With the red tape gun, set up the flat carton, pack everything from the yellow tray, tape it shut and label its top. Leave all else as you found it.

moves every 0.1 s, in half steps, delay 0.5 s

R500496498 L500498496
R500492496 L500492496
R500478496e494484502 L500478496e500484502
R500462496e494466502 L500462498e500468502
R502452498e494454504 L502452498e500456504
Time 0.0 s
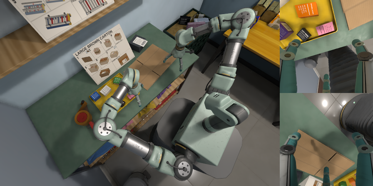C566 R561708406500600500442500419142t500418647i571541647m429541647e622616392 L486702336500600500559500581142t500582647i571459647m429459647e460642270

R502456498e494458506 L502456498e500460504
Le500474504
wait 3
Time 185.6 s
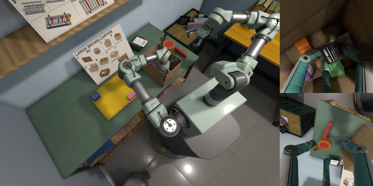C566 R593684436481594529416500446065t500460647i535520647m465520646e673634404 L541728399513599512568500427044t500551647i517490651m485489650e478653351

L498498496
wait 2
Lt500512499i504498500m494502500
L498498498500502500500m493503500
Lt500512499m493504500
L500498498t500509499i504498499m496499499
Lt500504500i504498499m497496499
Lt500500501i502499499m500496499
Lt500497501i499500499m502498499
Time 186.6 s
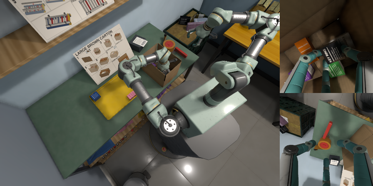C566 R593684437481594529416500446065t500460647i535520647m465520646e673634404 L540728399513599512568500427045t500552647i518490651m484489650e477653351

Lt500497500i497501498m503500498
Lm503501498
Li497502498m503501498
Li498502498
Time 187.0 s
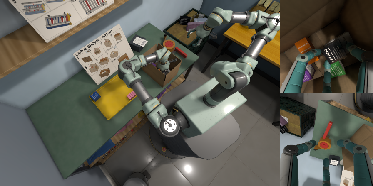C566 R593684437481594529416500446065t500460647i535520647m465520646e672633404 L540728399513599511568500426061t500566646i522487650m478490650e478653351

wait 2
L498470496
L498440496
L498400498e500446490
L500372498
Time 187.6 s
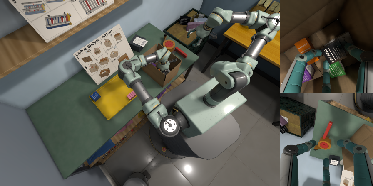C566 R593684437481594529416500446065t500460647i535520647m465520646e673634404 L540728399513599511567500426055t500563647i519489647m482489647e478653351

L500352498
L500342496
L500340496
L500346496
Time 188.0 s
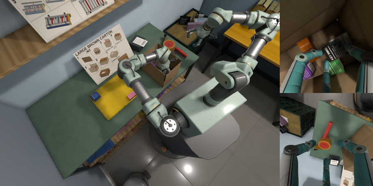C566 R593684437481594529416500446065t500460647i535520647m465520646e673634404 L540723399513599511567500426054t500563647i518490646m482489647e477651351

L502384496
L502430496
hold
hold
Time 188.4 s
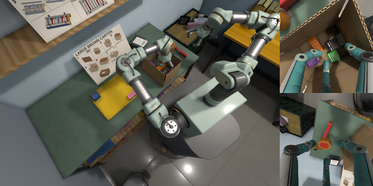C566 R593684436481594529416500446065t500460647i535520647m465520646e673633404 L540702399513599512568500426054t500563647i518490646m482489647e478639348

hold
hold
L448498478500484500500t500481500i515491500m485491500
L398498460502466498500i520488500m480489500
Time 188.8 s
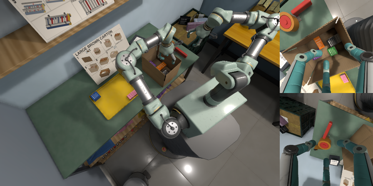C566 R593684436481594529416500446065t500460647i535520647m465520646e673633404 L540685399513599512567500426054t500563647i518490646m482489647e480627345

L352498443502452498500t500485500
L334498435502448498500
L330498433502446498500
L332498435502446500500
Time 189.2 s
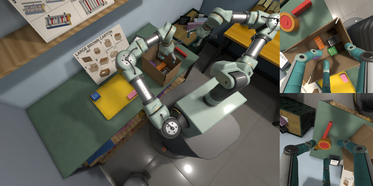C566 R593684437481594529416500446065t500460647i535520647m465520646e672633404 L540684399513599511568500426054t500562647i519490646m482489647e481626344

L334498435502444500500
L334500435500444500500
L334506435500446500500
L334516435502446500500
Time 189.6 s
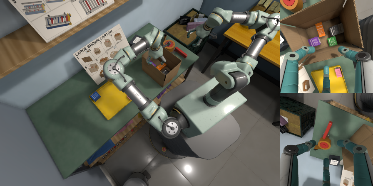C566 R592684436481594529416500446065t500460647i535520647m465520646e672633404 L519684391511598515583500444071t500544647i538478647m463479647e467627333

L338532435502446500500
L342548435502444502500
L346560435502444502500
L346564435502444502500
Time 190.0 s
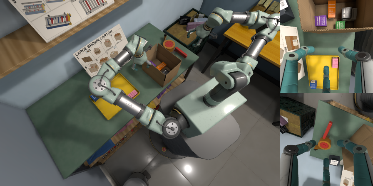C566 R593684436480594529416499446065t500460647i535520647m465520646e673634404 L494684382506598519595500470072t500544647i538478647m462478647e453629314

L346566435502446502500
L346568435502446500500
L348568435502446502500
L348568437502444502500
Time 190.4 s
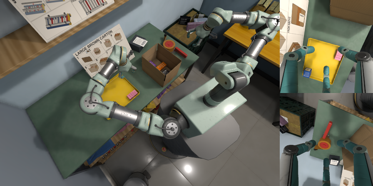C566 R593684436481594529416500446065t500460647i535520647m465520646e673634404 L469689373501598521600499499072t500544647i538478647m462478647e445634296

L348566437502444502500
L348566437502444502500
L346566437502446504500
L354564439502448504500
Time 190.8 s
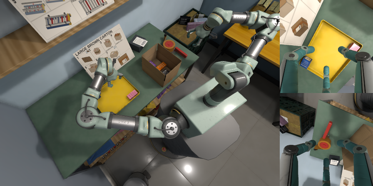C566 R593684436481594529416500446065t500460647i535520647m465520646e673634404 L445700364495598521596499527072t500544647i538478647m462478647e440642283

L392546454502462504500
L438526472
L476508486500490502500
hold
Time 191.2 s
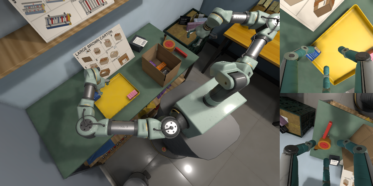C566 R592684436481594529416500446065t500460647i535520647m465520646e673634404 L421710355488597519584499554072t500544647i538478647m462478647e439650274

hold
hold
hold
hold
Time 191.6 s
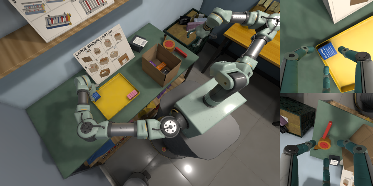C566 R592684436481594529416500446065t500460647i535520647m465520646e673634404 L405718348484597518572500569072t500544647i538478647m462478647e438655271

L504496500
L504496502
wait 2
L502496500
hold
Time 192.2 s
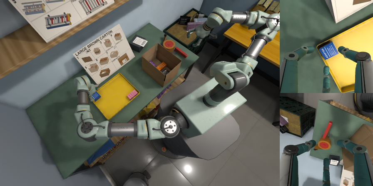C566 R592684436481594529416500446065t500460647i535520647m465520646e673634404 L404718348483597517571500570072t500544647i538478647m462478647e438655271

hold
L504528496
L504558496500498500500
L504574494
L502568496
L502556498
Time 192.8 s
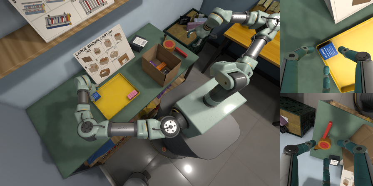C566 R592684436481594529416500446065t500460647i535520647m465520646e673634404 L405718348483597517571500570072t500544647i538478647m462478647e438655272

L502546498
L502530498
L502516498
hold
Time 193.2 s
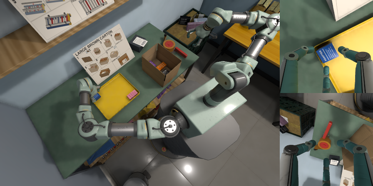C566 R592684436481594529416500446065t500460647i535520647m465520646e673634404 L405726348483597517571500571072t500544647i538478647m462478647e438657272

hold
hold
hold
Lt500491500i493504500m508504500
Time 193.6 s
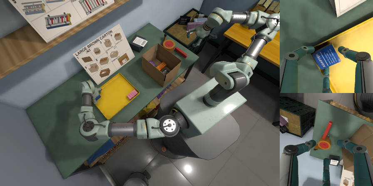C566 R592684436481594529416500446065t500460647i535520647m465520646e673634404 L405733348483597517571500571072t500544647i538478647m462478647e438661273

Lt500488500i490506500m510506500
Lt500495500i496502500m504502500
Lt500496499i494503499m505503499
Lt500492497i489506496m511506496
Lt500487496i483510494m517510494
Lm517509494
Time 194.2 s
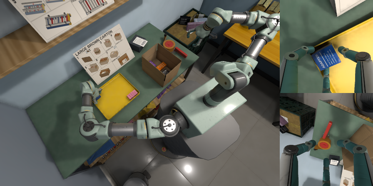C566 R592684436481594529416500446065t500460647i535520647m465520646e673634404 L405734348483597517571500571070t500543647i538478647m463479647e438661273

Li485508496
Li485505496
Lt500492497
hold
